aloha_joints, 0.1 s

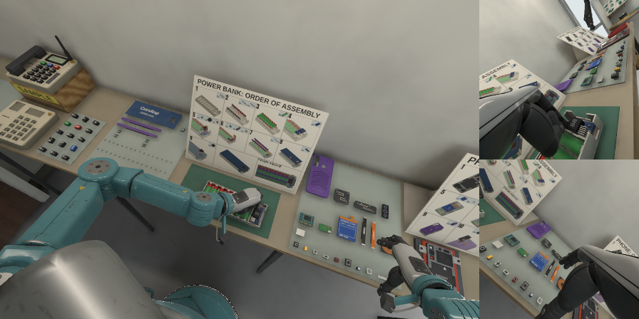R joints 8 59 36 130 67 -100 19, 399 -430 1007, 0 0 -100, 100 0 0, 96, tips 15 -12 123, 21 106 124, 4 106 125. L joints 78 20 -89 112 19 -57 69, 480 -91 893, 22 -29 -93, -74 58 -35, 0, tips 21 -44 80, 17 -47 124, 6 -43 74. Torso joints 252. Base. Camera 202 -95 1620, 50 13 -86, 33 -94 5
[1.356, 0.348, -1.555, 1.956, 0.335, -0.993, 1.207, 0.00, 0.021, -0.044, 0.080, 0.017, -0.047, 0.124, 0.006, -0.043, 0.074, 0.140, 1.034, 0.632, 2.264, 1.176, -1.738, 0.327, 1.00, 0.015, -0.012, 0.123, 0.021, 0.106, 0.124, 0.004, 0.106, 0.125, 0.252, 0.000, 0.000, 0.000]

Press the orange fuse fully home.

[1.343, 0.344, -1.566, 1.937, 0.332, -0.985, 1.204, 0.00, 0.021, -0.044, 0.080, 0.017, -0.048, 0.124, 0.006, -0.043, 0.074, 0.144, 1.037, 0.627, 2.259, 1.177, -1.735, 0.327, 1.00, 0.015, -0.012, 0.123, 0.021, 0.106, 0.124, 0.004, 0.106, 0.125, 0.252, 0.000, 0.000, 0.000]
